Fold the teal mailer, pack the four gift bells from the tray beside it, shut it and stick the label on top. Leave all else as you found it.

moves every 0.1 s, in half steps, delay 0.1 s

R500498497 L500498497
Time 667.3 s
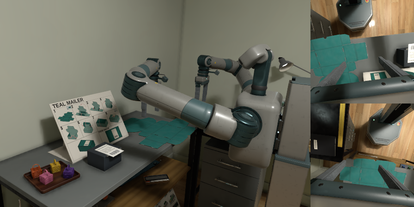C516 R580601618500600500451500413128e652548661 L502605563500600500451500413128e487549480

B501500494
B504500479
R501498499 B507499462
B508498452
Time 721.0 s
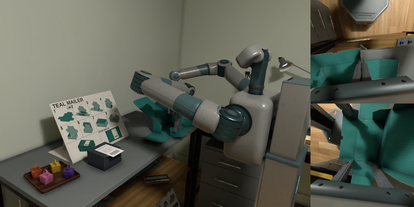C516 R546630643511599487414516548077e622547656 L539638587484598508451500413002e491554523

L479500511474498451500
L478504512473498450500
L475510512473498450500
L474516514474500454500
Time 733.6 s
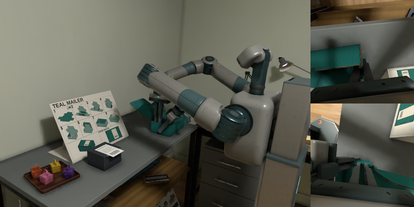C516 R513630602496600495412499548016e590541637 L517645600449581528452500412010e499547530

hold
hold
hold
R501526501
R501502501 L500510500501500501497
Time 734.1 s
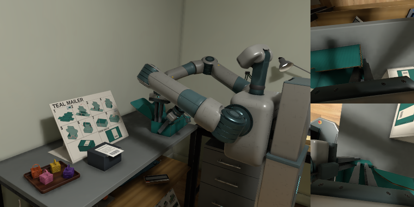C516 R513630602496600495412499548016e591542637 L517646600449581528452500412010e499547530

R500478500 L500510500501500501504
R500458503 L499510499
R506456508500494503500 L491510489
R516472515499486504500e526490516 L481510477500502503500
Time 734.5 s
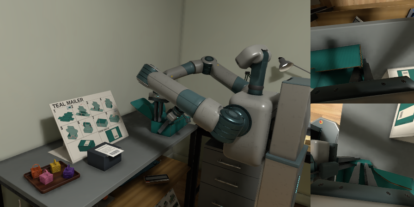C516 R512628603498600495412500547016e591540637 L517646600449581528452500412009e499547530

R528492526495476506500e539508534 L463510455500506503500
R532498536490470507497e551520545 L447510437500512503500
R538500541489464509500 L434510422501514501500
R540500543489464509500 L429510415501514501500
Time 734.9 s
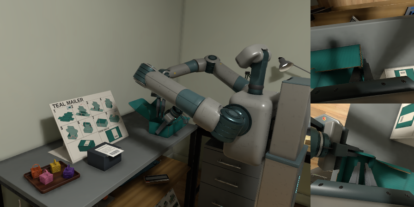C516 R516624607495600492407498537016e598540641 L512646594450581530449500414009e494546523

R540498543490462507500 L429510415500512503500
R540498543490462507497 L434510419500512503500
R538498544490462507500 L446510435499510501500e462504415
R540500545490464507500 L460510452501508501500e474506437
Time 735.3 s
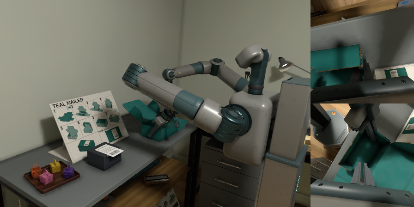C516 R523624615492598484401495515010e609545650 L500646580453581534442500418009e484545504

R540500543490464507500 L476510472e486508468
R541500544489464509500
R540500543489462509500 L494510495500500503500
R538498544489462509503 L497510497500500503517
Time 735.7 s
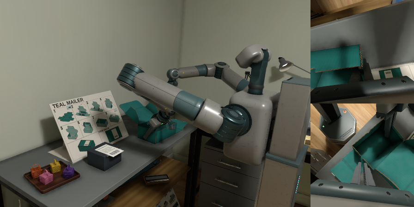C516 R530624623492597476401490493010e618551656 L496646574454581536440501420009e481544496

R538500541490462507503
R540498543490464507495e533524514 L497504500
R541498541492464509500 L500484497
R541496541490464510500 L503462497
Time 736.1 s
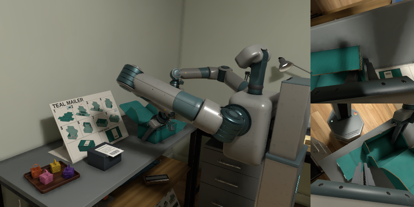C516 R536624631493595468406484471006e626557660 L495647574453581535440500420026e481545496

R540498543492462509500 L501430499
R540502543490462507500 L500406500501496499504
R540508543490462507500 L500402497501478487500e523432470
R540516543489462509494 L501416496502456474508e522444479
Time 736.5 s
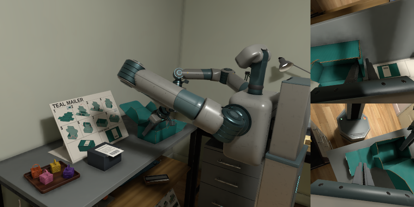C516 R543624639496592461416476452006e631561662 L495637574453581536440500420028e483538492

R540530543489464509500 L501446496504434460500e514470494
R540544543490464507500 L503472497506418453506
R538556541490464507500 L501490496507408449500
R535564538490464510500 L504498496507406446506
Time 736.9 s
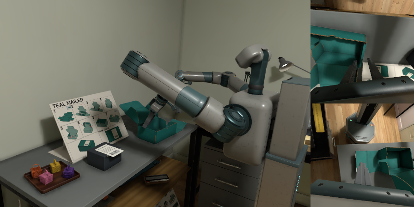C516 R550628647501589455430468436000e634567664 L495626573460589522472511405042e486530490

R523572525490474510500 L503500494507406446500e483530492
R513574509492484509500 L503500494507406446505
R503562497495494506500e494534500 L504502496508406447500
R500544494496498504500 L503504494507408449503
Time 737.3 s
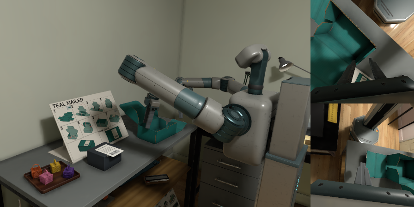C516 R555641652504586449444460428000e634576665 L496626573483598509533514407053e483535489

R498522496 L503514494506424456500
L501522496506444467500e480534481
L503530497504468481500
L501532499
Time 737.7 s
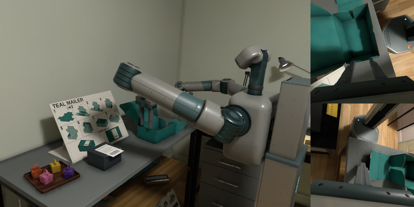C516 R554647652503585448445458428000e634579665 L496628572506599510575502434056e480542483

L501528499
L500528497
L500530497
hold
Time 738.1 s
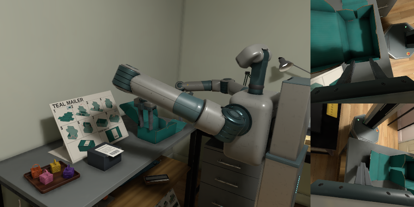C516 R555646652503585448445458428000e634578665 L496630573509599512580500440056e478543483

hold
R499500499
hold
R494500495497500503500
R485500486492500506500
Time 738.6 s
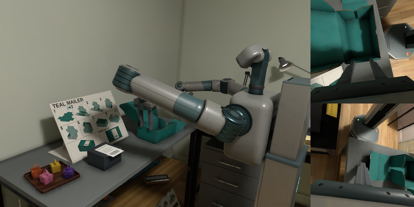C516 R555647652503585448445458428000e634579665 L496630573509599512580500440056e478544483

R472500471482500513500
R460500455472498521500
R451492444465498525500
R448482438464500527500
